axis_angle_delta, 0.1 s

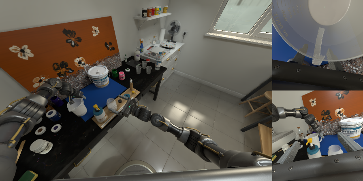R 507 115 248, 45 89 6, 89 -45 0, 110. L 690 474 94, 35 -2 -94, 5 100 -1, 55. Base. Head -3 46. Camera 131 -4 749, 69 -4 -72, -5 -100 0

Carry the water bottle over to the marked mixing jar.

right position: 0.0 0.0 0.0
left position: 0.0 0.0 0.0
base: 0.0 0.0 0.0
